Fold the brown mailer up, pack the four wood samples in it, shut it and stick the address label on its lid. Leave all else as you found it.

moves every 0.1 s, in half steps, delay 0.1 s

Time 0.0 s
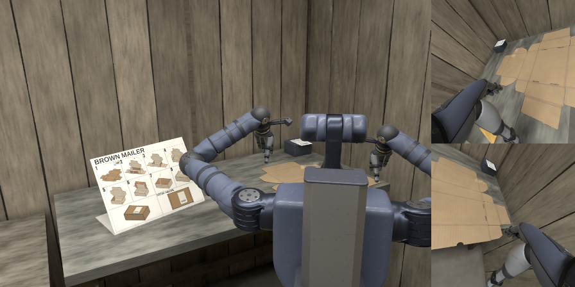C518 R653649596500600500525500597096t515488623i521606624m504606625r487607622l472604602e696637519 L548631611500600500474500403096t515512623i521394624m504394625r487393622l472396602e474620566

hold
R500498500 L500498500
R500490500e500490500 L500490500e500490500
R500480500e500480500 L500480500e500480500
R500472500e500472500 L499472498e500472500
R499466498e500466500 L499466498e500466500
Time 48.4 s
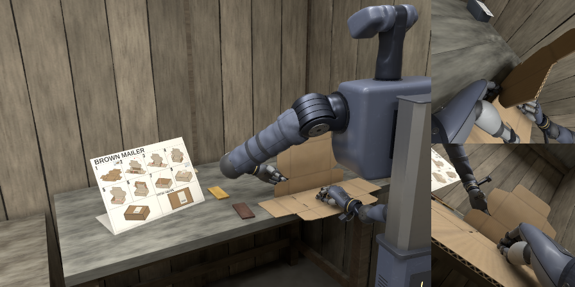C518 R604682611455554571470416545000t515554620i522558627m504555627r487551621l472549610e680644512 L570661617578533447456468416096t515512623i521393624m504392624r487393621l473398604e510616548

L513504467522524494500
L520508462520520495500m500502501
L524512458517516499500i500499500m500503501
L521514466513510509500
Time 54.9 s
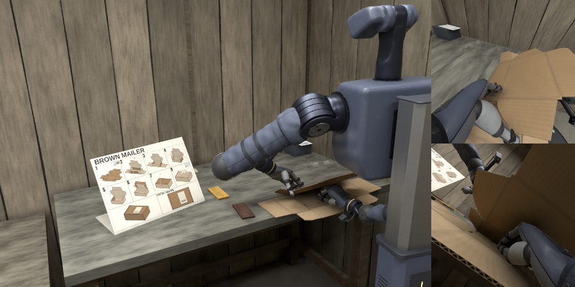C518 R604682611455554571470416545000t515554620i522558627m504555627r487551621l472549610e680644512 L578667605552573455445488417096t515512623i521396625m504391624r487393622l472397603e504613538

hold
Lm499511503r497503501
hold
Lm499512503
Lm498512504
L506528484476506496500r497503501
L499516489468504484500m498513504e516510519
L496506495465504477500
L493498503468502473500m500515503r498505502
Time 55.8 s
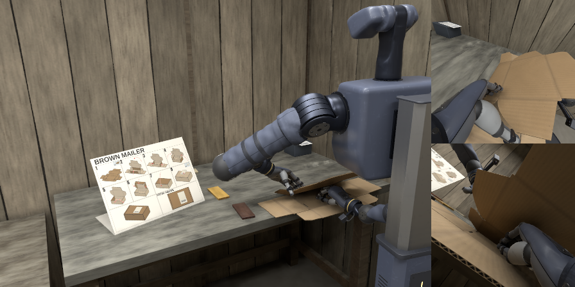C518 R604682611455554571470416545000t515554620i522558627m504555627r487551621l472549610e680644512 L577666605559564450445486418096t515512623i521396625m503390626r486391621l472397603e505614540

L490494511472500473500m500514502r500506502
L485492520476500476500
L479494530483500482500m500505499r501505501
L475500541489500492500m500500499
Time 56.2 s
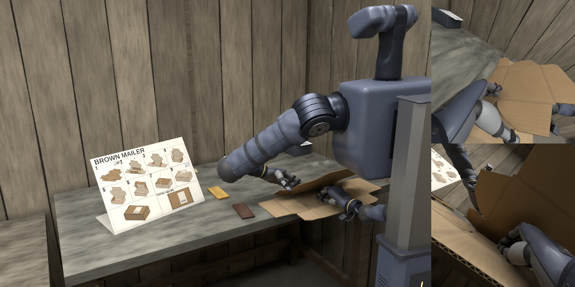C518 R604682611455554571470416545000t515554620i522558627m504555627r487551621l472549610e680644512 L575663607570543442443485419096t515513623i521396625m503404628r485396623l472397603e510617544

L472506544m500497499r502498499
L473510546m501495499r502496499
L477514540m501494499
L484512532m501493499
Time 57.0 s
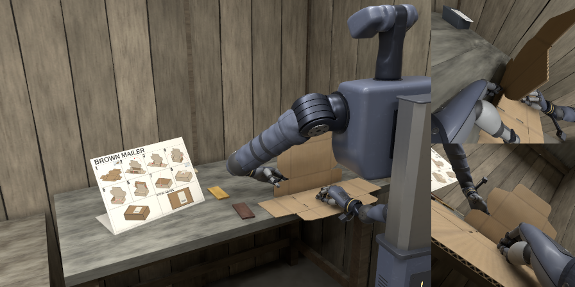C518 R604682611455554571470416545000t515554620i522558627m504555627r487551621l472549610e680644512 L566666621571539441442484420096t515512623i521396625m504394625r488393622l472397603e519617558

L489516523
L490516522
L492512517
hold
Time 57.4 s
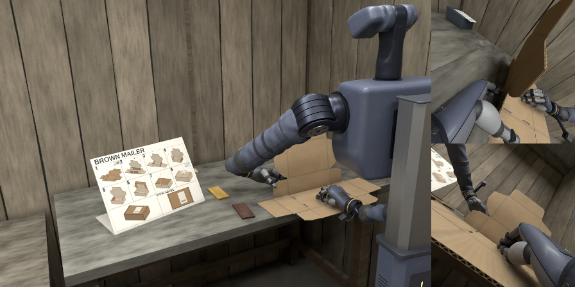C518 R604682611455554571470416545000t515554620i522558627m504555627r487551621l472549610e680643512 L564668625571539441442484420096t515512623i521396625m504393625r488393622l472397603e524616564

hold
hold
hold
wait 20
L498502505500498500500t500496501i500501500m500501500r500501500l500501501
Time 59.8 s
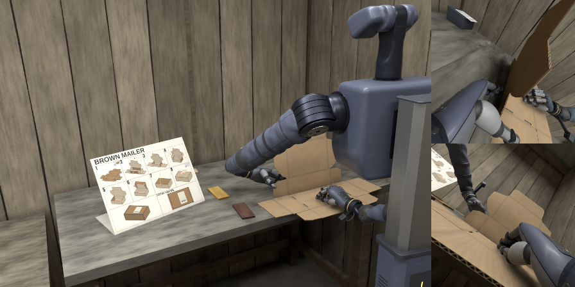C518 R604682611455554571470416545000t515554620i522558627m504555627r487551621l472549610e680644512 L563669625570540441442484420096t515512623i521396625m504393625r488393622l472397603e524616564

L487502510505486506500t500494502r500504500l500502501
L475502516512474512500t500489503i500503501m500502501r500507500l500504502
L470502516515468513500t500494500i500501499m500505500r500504500l500502501e443498439
L473500517514468511500t500497500i500500499r500504500e448496440
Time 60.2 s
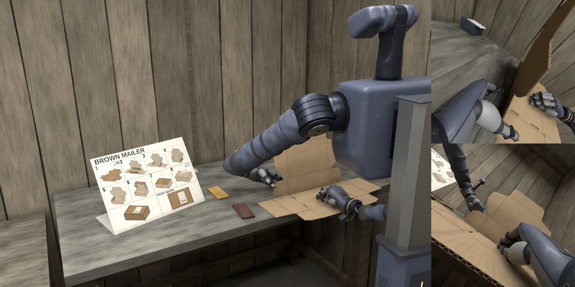C518 R604682611455554571470416545000t515554620i522558627m504555627r487551621l472549610e680643512 L559669628576549457458487410089t515503625i521401626m504396626r488400622l472400605e515616555

L475502516512468512500m500504500r500503500e458500444
L475506518513468514500m500505500
L475506518515468513500i500496498
L477506517515468513500i500495498
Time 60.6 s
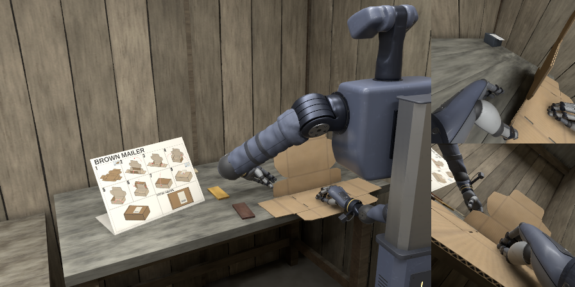C518 R604682611455554571470416545000t515554620i522558627m504555627r487551621l472549610e680644512 L554669632578560482482494402085t515503625i521405627m504402625r488402622l472400605e508616543

L477506517513468514500t500492501i500496499l500502501
L477506517513468514500t500500499i500494498l500499500
L477508517513468514500t500502499i500497498l500500501
L484510518513470514500l500502501
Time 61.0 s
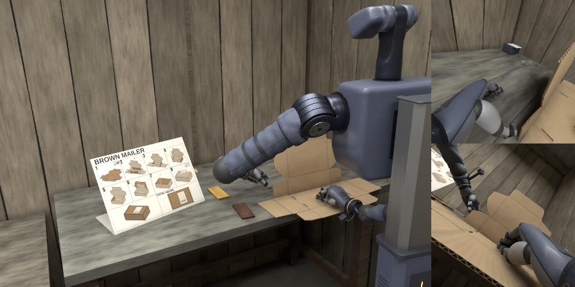C518 R604682611455554571470416545000t515554620i522558627m504555627r487551621l472549610e680644512 L549670636572569507506504400083t515502624i520403627m504403625r488402622l472400605e503614535

L515528517511478508500
L544540513506488504500l500500501e511508515
L541532494501494502500i501496498
L522510476500496500500t500495501i501492498m500501500r500502500l500502501
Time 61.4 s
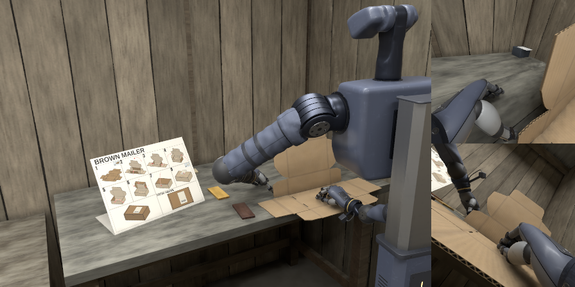C518 R604682611455554571470416545000t515554620i522558627m504555627r487551621l472549610e680644512 L555676638567572519517509402084t515503624i521405627m504403625r488402622l472402606e504614536

L508502470499494498500t500488501i500496499m500503500
L510498473500492496500t501480501i500503501m500505500r500502500e486490480
L513498476501490493500t501480500i500508502m500506500r500502500l500501501e509532449
L516498473501488493500t501484498i500510501m500507500r500505500l500504501e528560427
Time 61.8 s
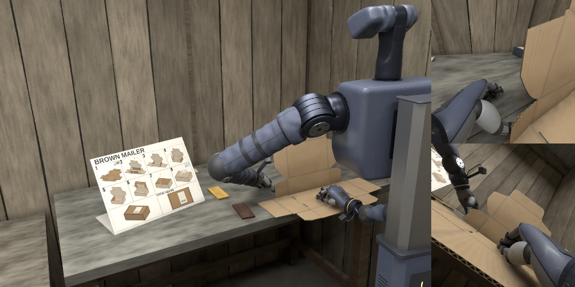C518 R604682611455554571470416545000t515554620i522558627m504555627r487551621l472549610e680644512 L557675631568569524524510403062t516484625i521406627m504408625r488405622l472404607e502614529

L515496471500484491500t500489497i500509499m500508499r500508500l500506502e538564420
L516494473500484487500t499515500i500502498m500503500l500505502
L523492478499488485500t499517501i500490498m500502500r500502500l501506501
L529492486500490480500t500513501i500497499m500502501r500504500
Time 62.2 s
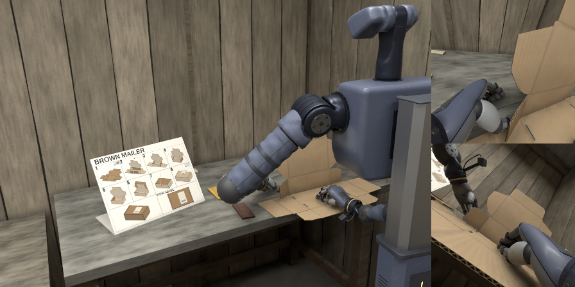C518 R604682611455554571470416545000t515554620i522558627m504555627r487551621l472549610e680644512 L561673625571563531535507406059t514486625i521410626m504414625r488412622l472412609e509625515

L534492493500494476500t501504500i500507499l500503500
L537492498499496474500t502496500i500501500m499500500r500502500l500499500
L535490504500494476500t502486498i500501500m500503499r500501500l499500500
L537494509500496480500t502479497i500504500m500505499r500502500l500501500
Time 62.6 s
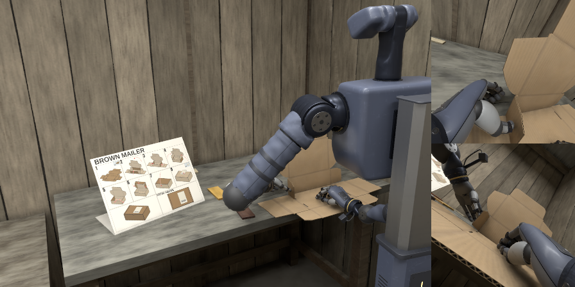C518 R604682611455554571470416545000t515554620i522558627m504555627r487551621l472549610e680644512 L569670623580549535540501408055t514483624i521411626m504416625r488415622l472414609e513629512

L538498515502498486500t502481497i500508500m500506499l500502500
L527502516503498492500t502485497i500509500m500507500r500505500l500504500
L516504510502500495500t502488497i500509499m500507499r500505500l500505500
L512506507i500507499
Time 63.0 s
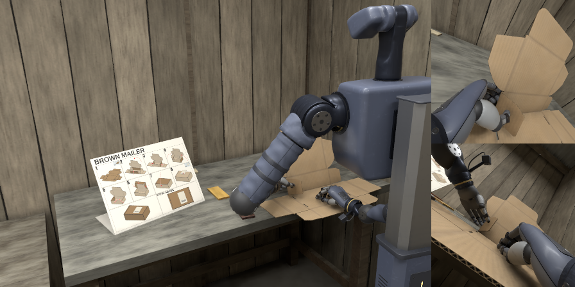C518 R604682611455554571470416545000t515554620i522558627m504555627r487551621l472549610e680644512 L576669625583542537541499409026t516463621i521420626m504424624r488420622l472418609e517632514

L512506507501500497500t501491498i500509499m500508499r500507500l500506500
L514506507500500496500t500497500i500505499r500507500l500506500
L512504507500500496500t500501501i500503500m500505500l500505500
L511504508501500497500t500496499i500503500m500504500
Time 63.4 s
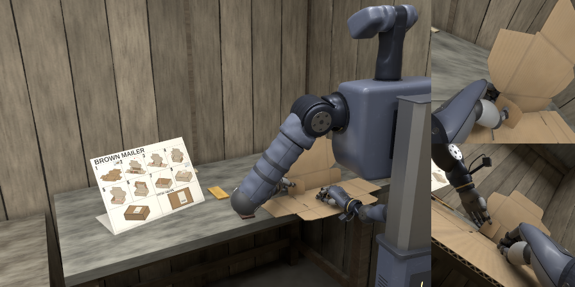C518 R604682611455554571470416545000t515554620i522558627m504555627r487551621l472549610e680644512 L578670626584539537541499409016t516459620i521427625m504430624r488427622l472425609e518633515

L509504509501500497500t501493498i500504500
L508504512500500496500
L506502513500500496500t501493498i500506499m500507499r500504500l500505500
L506502513501500497500t501497500r500505500
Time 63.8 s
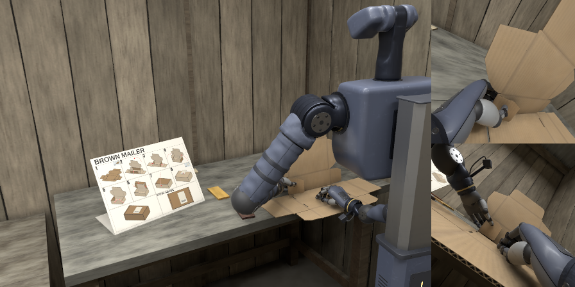C518 R604682611455554571470416545000t515554620i522558627m504555627r487551621l472549610e680644512 L580670628585537538541499409007t516453619i521430625m504433624r488429622l472427609e518633517

L506504513t500501501i500503499r500505500l500504500
L506504513501500497500t501499500
L506504513t501495499i500502500
L502504510t501493497i500502500
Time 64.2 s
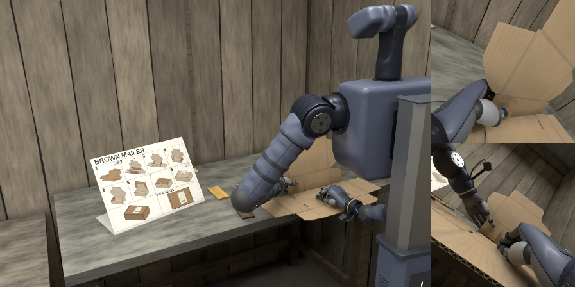C518 R604682611455554571470416545000t515554620i522558627m504555627r487551621l472549610e680644512 L581670630586535538541499409004t516453620i521433624m504436624r488434622l472431609e518633520

Lt501492497i500505499m501504500r500501500l500502500
Li500506498m501505499r500502500l500503500
Lm500506499
Li500506499r500502500
Lm500505499
Ll501501500
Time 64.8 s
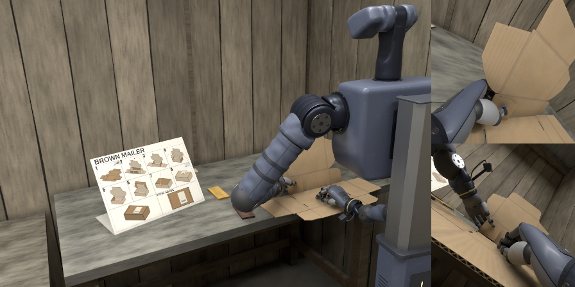C518 R604682611455554571470416545000t515554620i522558627m504555627r487551621l472549610e680644512 L580670630586535538541499409003t516453620i521433624m504437625r488437622l473435609e518633520

Lt501492497m501506499
Li500506499l500501500
Lm500506498r500501500l500501500
Lt500491496i500507498l500501500
Ll500501500
Lt500495498i500504499m501504499
L502502499t500499500i500500501m501500500l500499500
L499502494499500503500t500502500i500498500m500498500r500498500l500498500
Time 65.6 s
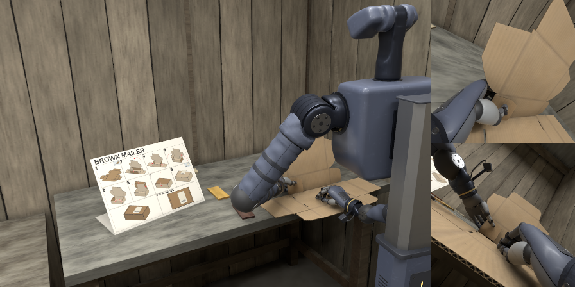C518 R604682611455554571470416545000t515554620i522558627m504555627r487551621l472549610e680644512 L580670629586535538541499409004t516453620i521433625m504436625r488438622l472436609e518633520

L493502490498500505500t500503500i500497500m500497500r500496500l500496500
L488502488496500506500t500500499i500500499m500501500r500499500l500499500
L483500492496500506500t500501500i500499500m500501500r500499500l500498500
L485500496497500504500t500516502i500491500m500493499r500495500l500491500
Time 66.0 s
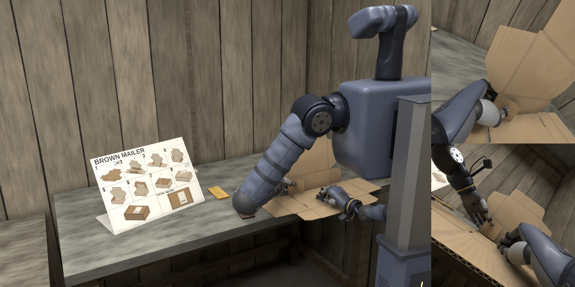C518 R604682611455554571470416545000t515554620i522558627m504555627r487551621l472549610e680644512 L579670627584539538541499409010t516456621i521431625m504433626r488434622l472433609e519633515

L486500498497500504500t499530503i500482501m500490499r500486499l500487500
L484502499498500505500t499524502i500493500m500493499r500493500l500495500
L484502499498500505500t499518501i500491500m500491500r500490500l500492500
L484500499497500504500t500510501i500493500m500491500r500491500l500490500
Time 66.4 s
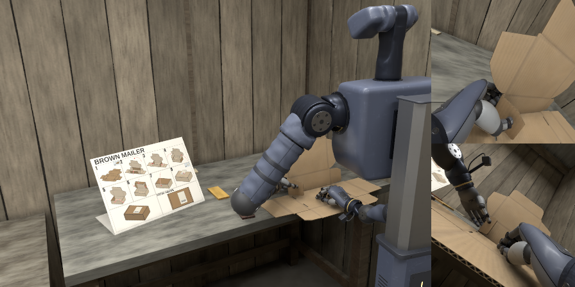C518 R604682611455554571470416545000t515554620i522558627m504555627r487551621l472549610e680644512 L575670625583543537541499409049t515484624i521417625m504423625r488423622l472422610e518632513

L481500498497500504500i500495500
L471500494497500504500t500499500i500504500m500499500r500499500l501499500
L449498484497500504500i500507500m500502500l500502500
L444492475501506506500t500491500i500506500m500507500r500507500l500507500
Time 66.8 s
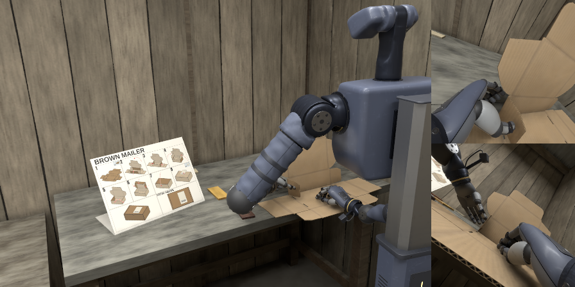C518 R604682611455554571470416545000t515554620i522558627m504555627r487551621l472549610e680644512 L568669623581546536541499409056t515488624i521416625m504418625r488417622l472415610e511627511

L464488470507516514500t500488500i500512500m500512500r500512500l500511500
L481488469510522522500t500489500i500512500m500512500r500512500l500510500
L489488468509526524500t500490500i500512500m500512500r500512500l500510500
L492486468509526524500t500498500i500505500m500505500r500505500l500504500
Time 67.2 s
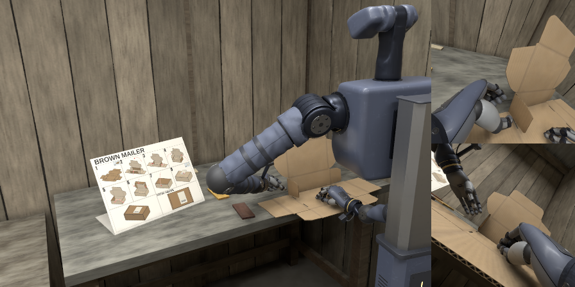C518 R604682611455554571470416545000t515554620i522558627m504555627r487551621l472549610e680644512 L562666615579556527526510404030t515475624i521430625m504432625r488431622l472428610e497609516

L496484473510526526500t500497500i500505500m500505500r500506500l500505500
L506482480510526526500t500497500i500505500m500505500r500506500l500506500
L517480490511526524500t500496500i500505500m500505500
L526478494511526524500t500495500i500505500m500505500r500506500l501506499
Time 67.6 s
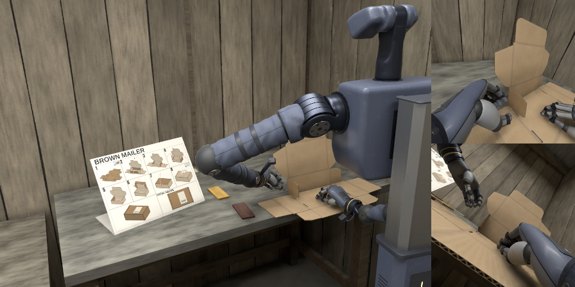C518 R604682611455554571470416545000t515554620i522558627m504555627r487551621l472549610e680644512 L563662609571568518504522403020t515472624i521436625m504438625r488439622l472435610e491597520

L530478497509526524500t500495500i500505500m500505500r500506500l501507500
L530478499509526524500t500495500i500505500m500505500r500506500
L530476499511526524500t500495500i500506500m500505500r500506500l500505500
L534478502511524524500t500495500i500506500m500505500r500505500l500506500
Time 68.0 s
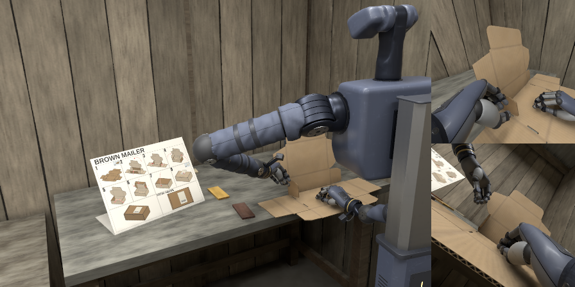C518 R604682611455554571470416545000t515554620i522558627m504555627r487551621l472549610e680644512 L569657607559580512480528406007t515466625i521443626m504444625r488446622l473442610e490591526

L536484507510524526500t500495500i500506500m500505500
L542490514509526524500t500495500i500505500
L549496524509526524500t500495500
L553502528510526526500t500497499i500504499m500502500
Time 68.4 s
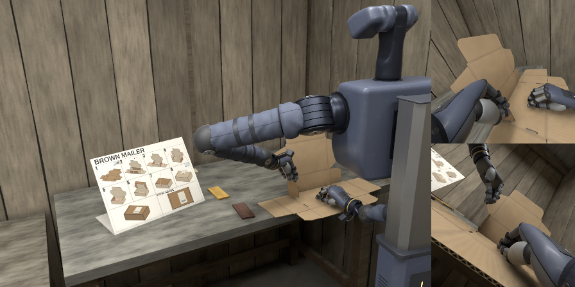C518 R604682611455554571470416545000t515554620i522558627m504555627r487551621l472549610e680644512 L578655609545589508457530415000t515460625i521448626m504449625r488449622l473447610e491587538

L554504530512526525500t501491497i500506498m500503499
L552502531511524524500t501486495i499508497m500503498
L553502528509524524500t501490497i499506498
L553504528509526524500t501497499i500503499m500499500
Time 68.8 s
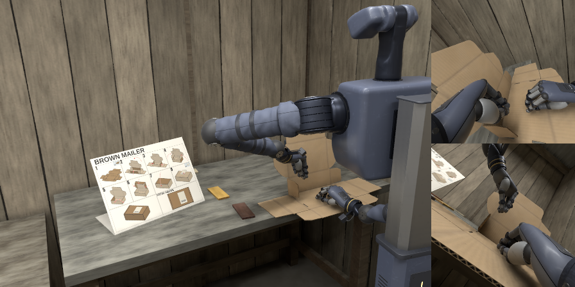C518 R604682611455554571470416545000t515554620i522558627m504555627r487551621l472549610e680644512 L590655615528596509436526428000t515457624i521449626m504451625r488449622l473447610e498586554

L554504530511526524500e547478577
L543524526509520520500t500499499i500502499e544492561
L517564518t500497499i500502499m500501500e534530530
L499590512
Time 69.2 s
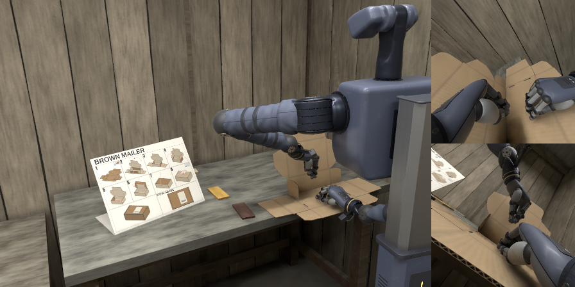C518 R604682611455554571470416545000t515554620i522558627m504555627r487551621l472549610e680644512 L598662620516598512423520439000t514460624i521451625m504450625r488449622l473447610e507585567

L493590510
L497576508t501496499i500499500
L498554505
L499536503t501497499
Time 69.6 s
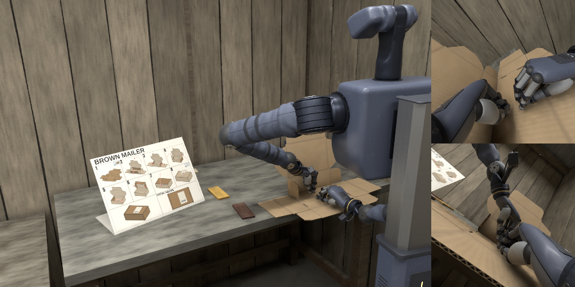C518 R604682611455554571470416545000t515554620i522558627m504555627r487551621l472549610e680644512 L597678621516598512423520439000t514460625i521451625m504451625r488449622l473447610e511596567

L499530503
L496532502t501491497i500502499m500501499
Lt502483493i499507497m501504498
Lt503479490i499510495m501505497
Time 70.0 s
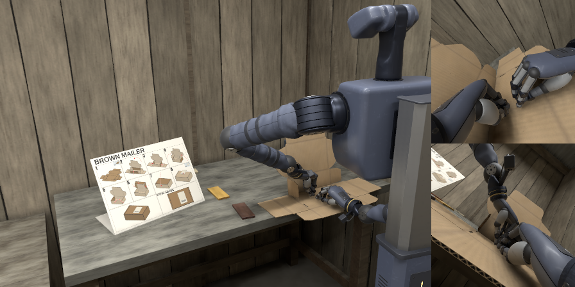C518 R604682611455554571470416545000t515554620i522558627m504555627r487551621l472549610e680644512 L597679621517598512423521439000t514458623i521451625m504451625r488449622l473447610e511597566

L501530506i499509495
L501528506t503482492i499508496
R506516495496498500500t501493502i499492497m500494497r500501500l500502500 Li498508496
R521486479498498501500t501485504i499499499m500502499r499507501l499507501 Li498508496
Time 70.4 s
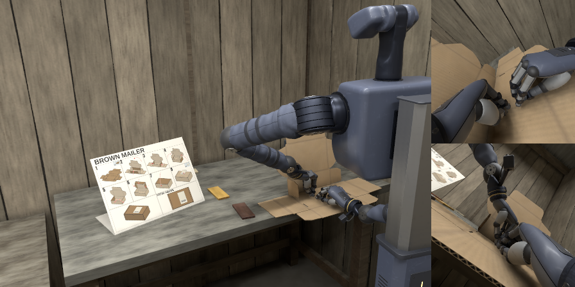C518 R604682610455554571470416545000t515554620i522558627m503555627r487551621l472549609e681644512 L597680621517598512423521439000t514456622i523453625m504451624r488449622l473447610e511597566

R542466458504498503500t501479504i500508500m500506498r500511501l499517501 Lt503482493
R563464442511496508500t501476503i500508499m500513500r501514500l500519500 Li497508496
R575474434514494511500t500483501i500511499m501512500r501509499l501514499 Li497508496
R580480434515494513500m501509500r500508500l501507499 Li498509496
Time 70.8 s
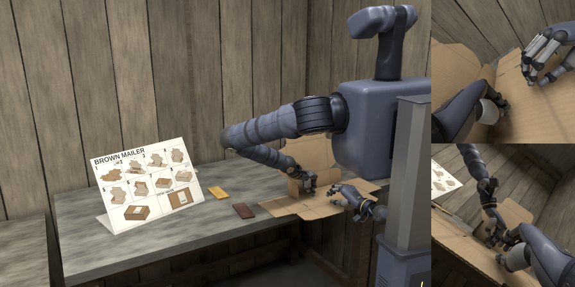C518 R617675597451548573473412539022t515528624i522565625m504565625r488565621l472569610e694637502 L597679621517598512423521439000t513456622i522452625m504450625r488449622l473447610e511597566

R580482434515496513500l501503499 Lt504481492i498510495
R577480433514496511500m500502500
R560498445512496507500r500501500
R532534474507498506500
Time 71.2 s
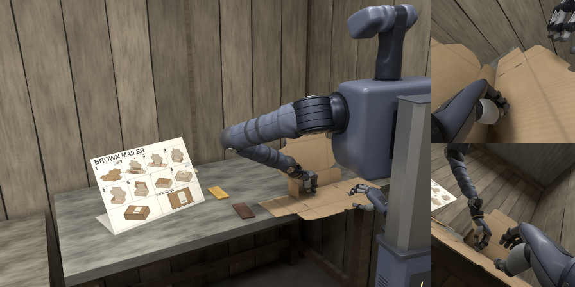C518 R633671582445536576478407529030t515525624i521569625m504569625r487570622l473572609e707628496 L597680621517598512423521439000t513454622i520450625m504450624r488449622l473447610e511598566

R506554504
R490548527
R484534541
R479516554
